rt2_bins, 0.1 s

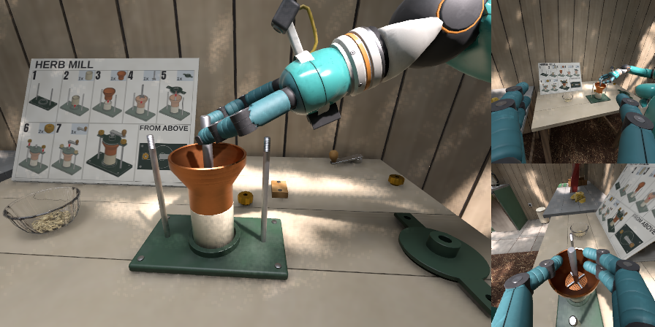R 430 -119 172, 44 79 -43, 86 -50 -5, 30, tips 0 -24 145, 12 23 146, -12 23 147. L 247 440 376, 68 -72 -11, -73 -69 0, 126, tips 0 75 145, 12 -74 147, -12 -74 147. Base. Head -26 23. Camera 191 -41 234, 83 -41 -39, -44 -90 0

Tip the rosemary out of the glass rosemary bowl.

0 127 126 131 128 128 128 190 128 125 128 128 132 128 128 131 128 128 128 128 128 128 128 0 128 128 128 128 128 128 128 128 128 128 128 128 128 128
